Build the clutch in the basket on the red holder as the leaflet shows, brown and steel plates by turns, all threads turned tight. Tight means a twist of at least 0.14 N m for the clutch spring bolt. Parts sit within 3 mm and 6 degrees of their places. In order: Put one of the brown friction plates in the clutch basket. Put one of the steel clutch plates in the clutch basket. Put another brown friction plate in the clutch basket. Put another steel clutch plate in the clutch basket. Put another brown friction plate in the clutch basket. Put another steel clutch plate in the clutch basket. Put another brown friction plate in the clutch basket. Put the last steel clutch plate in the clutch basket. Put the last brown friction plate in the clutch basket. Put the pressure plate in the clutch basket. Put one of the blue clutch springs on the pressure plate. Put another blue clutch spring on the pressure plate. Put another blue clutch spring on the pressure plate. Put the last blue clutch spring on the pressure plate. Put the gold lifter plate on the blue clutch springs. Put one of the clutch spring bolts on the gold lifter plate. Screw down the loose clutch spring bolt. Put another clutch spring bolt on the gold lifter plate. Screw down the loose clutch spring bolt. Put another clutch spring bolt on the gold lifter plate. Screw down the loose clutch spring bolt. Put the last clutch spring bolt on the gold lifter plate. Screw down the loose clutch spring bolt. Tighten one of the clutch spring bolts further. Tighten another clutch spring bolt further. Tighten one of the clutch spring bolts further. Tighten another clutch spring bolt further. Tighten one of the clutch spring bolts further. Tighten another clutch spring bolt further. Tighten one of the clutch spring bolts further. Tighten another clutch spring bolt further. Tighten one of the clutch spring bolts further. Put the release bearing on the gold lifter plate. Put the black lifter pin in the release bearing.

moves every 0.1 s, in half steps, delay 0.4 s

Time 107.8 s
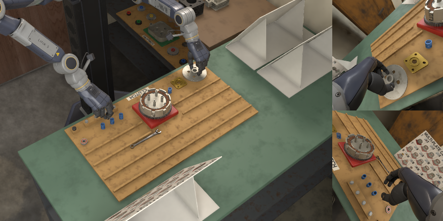C550 R448797498498600502589502454025t515527625i524567625m506567625r491540566l479539559e372689503 L541818577500600499440500580017t515475624i515430626m506457574r490460566l479461560e479775660

Lt501487497i502513495m500500498r500500498l500499498
Lt501479494i503519492m500500497r500500497l500500497
Lt502477494i504521492m500500497r500500497l501500497
Lm500500497r500500497l501499497
Lm500500497r500500497l501499498
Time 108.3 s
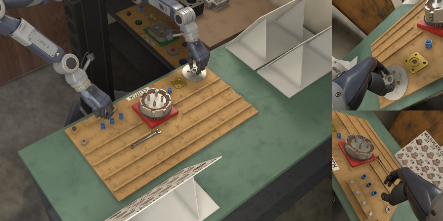C550 R448797498498600502589502454025t515527625i524567625m506567625r491540566l479539559e372689503 L541818577500600499440500580015t515477624i515438626m506457574r490460566l479461560e479775660

Lt501479494m500500497r500500497l500500498
Lm500500497r500500497l500500498
L500500502
L500492502t502479494m500500497r500499497l500499498
L498482500
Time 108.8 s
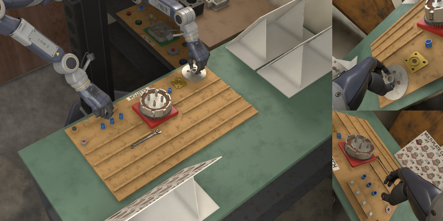C550 R448797498498600502589502454025t515527625i524567625m506567625r491540566l479539559e372689503 L541818578500600500439500580012t516475624i518439626m506457570r490460562l479460555e479775660

L492468490m500500497l500499498
L482456479
L467446459t504479494m500499498r500499499l500499499
L454440444
L449440436
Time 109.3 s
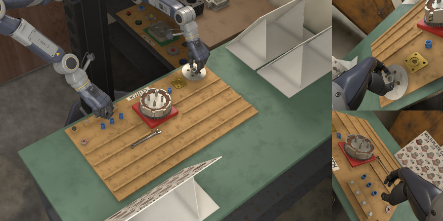C550 R448797498498600502589502454025t515527625i524567625m506567625r491540566l479539559e372689503 L541817578499600500439500580012t515474624i519439626m506457566r490459558l479459552e479775660

L449440436m500499500r499498499
L447442436
L446448434500500500500
L443460429
L440474426t504478494
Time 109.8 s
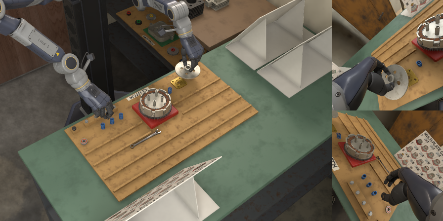C550 R448797498498600502589502454025t515527625i524567625m506567625r491540566l479539559e372689503 L531802565500600500440500580013t516475624i519439626m506456563r490458556l478458551e484779652

L438486423
L438494423
L436498423
L440502426
L452512443
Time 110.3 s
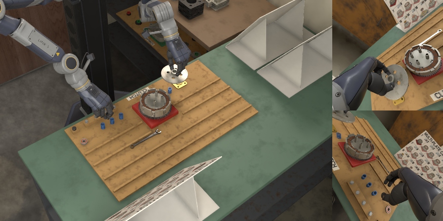C550 R448797498498600502589502454025t515527625i524567625m506567625r491540566l479539559e372689503 L516790545500600500439500579013t516475624i519439626m506455563r490457556l478458551e490782631

L468520463t504479493
L484514482
hold
hold
hold
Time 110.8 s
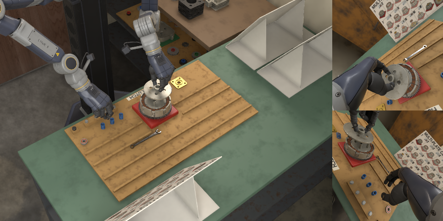C550 R448797498498600502589502454025t515527625i524567625m506567625r491540566l479539559e372689503 L500791525500600501439499579013t517474624i519438626m506455563r490457556l478458551e490780613

hold
hold
L501500504
L503500505
hold
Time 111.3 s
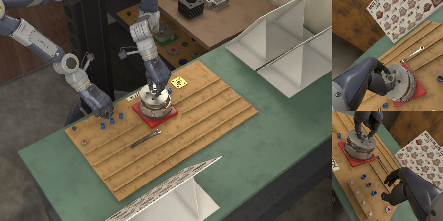C550 R448797498498600502589502454025t515527625i524567625m506567625r491540566l479539559e372689503 L498793522500600500439500580013t519474624i519438626m506455563r490457556l478458551e490780612

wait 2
L501500502499500494500
L502504500500502490500
L501510502
L501514504500500498500
hold
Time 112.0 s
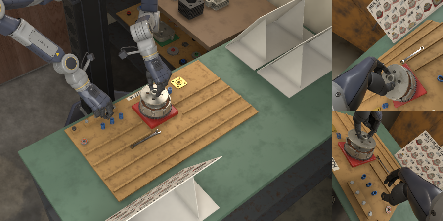C550 R448797498498600502589502454025t515527625i524567625m506567625r491540566l479539559e372689503 L498793522500600500439500580013t519474624i519438626m506455563r490457556l478458551e490780612

L500500502
hold
hold
L500498502
L500500502
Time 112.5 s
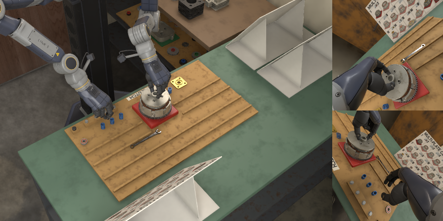C550 R448797498498600502589502454025t515527625i524567625m506567625r491540566l479539559e372689503 L499796522505600501440502580013t519474624i519438626m506455563r490457556l478458551e490780613

L500508502
L501518502
L501522504
L499520504
L500512502
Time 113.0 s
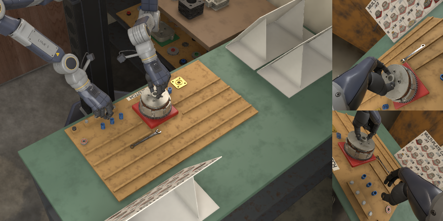C550 R448797498498600502589502454025t515527625i524567625m506567625r491540566l479539559e372689503 L499796522505600500440502580013t519474624i519438626m506455563r490457556l478458551e490780613

hold
hold
hold
Lt501489497i500512496
Lt501500500i500501500
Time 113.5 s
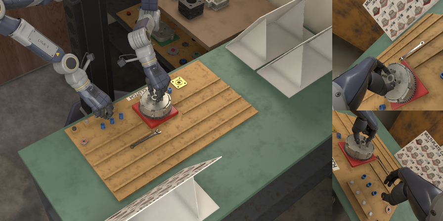C550 R448797498498600502589502454025t515527625i524567625m506567625r491540566l479539559e372689503 L499801522505600501440502580013t519474624i519438626m506455563r490457556l478458551e490781616

Lt500501500i500498500
Lt500502500i500497500
Lt500503500i500497500
Lt499506500i500492500m500501503r500501502l500501501
Lt498504500i498493499m500501507r501504503l501503503
Lt497500500i497495499m500502507r500501505l500501504
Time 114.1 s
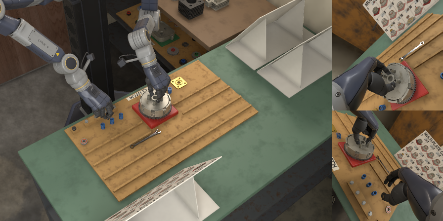C550 R448797498498600502589502454025t515527625i524567625m506567625r491540566l479539559e372689503 L499801522505600501440502580016t519476624i519436626m506455563r490457556l478458551e490781615

Lm500500506r500501504l500501503
Lm500500504r500499505l500499504
Li499500500m500500503l501501504
Lr500500503l501501504
hold
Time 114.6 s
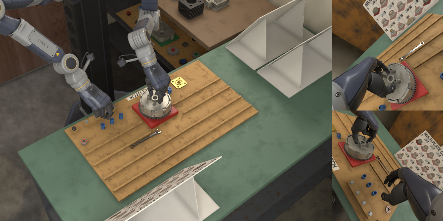C550 R448797498498600502589502454025t515527625i524567625m506567625r491540566l479539559e372689503 L498801522505600500440502580024t517481624i517428625m506456569r490460559l478460554e490781615

Lm500500501r500501501
Lr500501501
R509504513500496500500 L501486504
R528512529498488500500 L501464504r500500501
R548522547499478498500 L513450515500494500500
R564532561499470498500 L532448537500484500500
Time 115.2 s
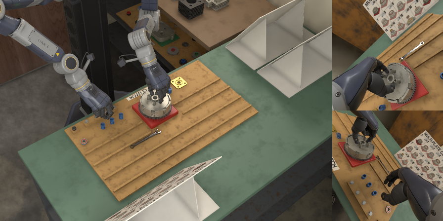C550 R448797498498600502589502454025t515527625i524567625m506567625r491540566l479539559e372689503 L499801522505600501440502580022t515479624i515427625m506457574r490459565l479461559e490781615

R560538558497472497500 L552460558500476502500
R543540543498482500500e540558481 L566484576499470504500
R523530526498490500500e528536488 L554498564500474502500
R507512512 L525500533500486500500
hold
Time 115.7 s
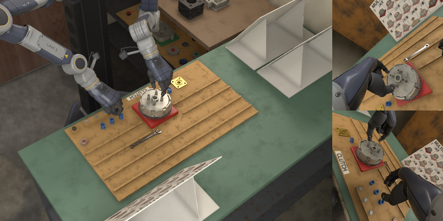C550 R458802507499600501595501469025t515527625i524567625m506567625r491540566l479539559e378698498 L502792526505600500435503576022t515479624i515427625m506457574r490460566l479461560e490780614

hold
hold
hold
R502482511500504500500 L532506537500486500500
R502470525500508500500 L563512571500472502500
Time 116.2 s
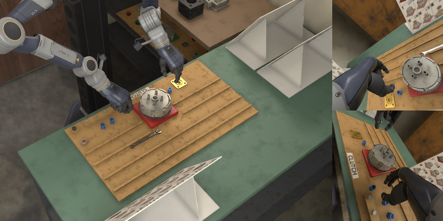C550 R464809513500600499598500478025t515527625i524567625m506567625r491540566l479539559e384706496 L512790538503600500423502564022t515479624i515427625m506457574r490460566l479461560e491781621

R503480554500516500500 L573520583500466502500
R505498573500522500500 L573524583500466502500
R506514561500520500500 L571526581498466501500
R503524538500512500500 L568526576498466501500
R502518519 L556522565500472500500
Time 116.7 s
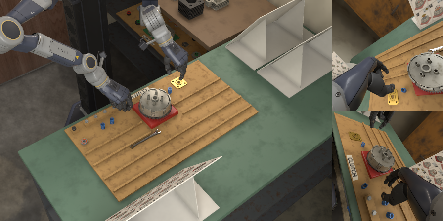C550 R464806515500600500597500475025t515527625i524567625m506567625r491540566l479539559e383705496 L519791545502600501417501556022t515479624i515427625m506457574r490460566l479461560e491782626

R501506506500502500500 L544518550500478500500
L524510528500488500500
hold
hold
hold
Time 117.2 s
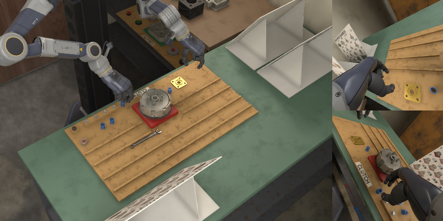C550 R465809528500600500592500462025t515527625i524567625m506567625r491540566l479539559e383722498 L537798566500600500404500527022t515479624i515427625m506457574r490460566l479461560e488781640

hold
hold
hold
hold
R497518505e504512501
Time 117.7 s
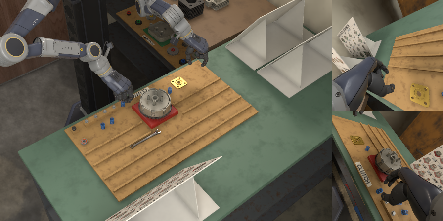C550 R465809528500600500592500461025t515527625i524567625m506567625r491540566l479539559e383722498 L540800569500600500403500522022t515479624i515427625m506457574r490460566l479461560e487781642

R496536507
R499536506
R500528502
R498516501 L498500501
hold
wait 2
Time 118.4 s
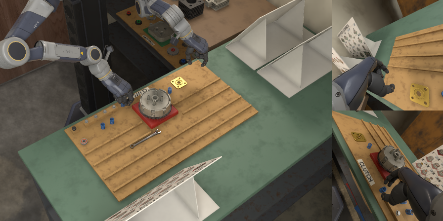C550 R465815529500600500592500461025t515527625i524567625m506567625r491540566l479539559e383727499 L540800569500600500403500522022t515479624i515427625m506457574r490460566l479461560e487782641

Rt500506500i500496500m500495500
hold
Rt500506500i500496500m500494500
Rt500505500i500496500m500494500
Rt500505500i500496500m500495500
Rt500503500i500498500m500494500
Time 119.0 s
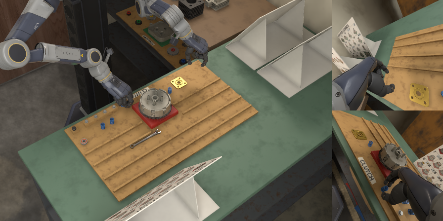C550 R465817529500600500592500461020t515530625i524565625m506565626r491540566l479539559e382729499 L540800569500600500403500522022t515479624i515427625m506457574r490460566l479461560e487781642

Rt500503499m500498499
Rt501508497i499497499m500497498r499500499l500500499
Rt501513495i499495498m500496497r500500497l500500497
Rt501510497m500496498r500500497l501500497
Rr500500497
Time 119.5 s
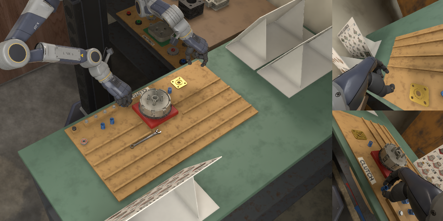C550 R465817529500600500592500461011t515534625i524561626m506558626r491540566l479539559e382729499 L540800569500600500403500522022t515479624i515427625m506457574r490460566l479461560e487781642

Rt501507498i499493498r500500497l501501498
Rm500498499r500500497l500500498
hold
Rr500500497l500500498
Lt500501501i500499501
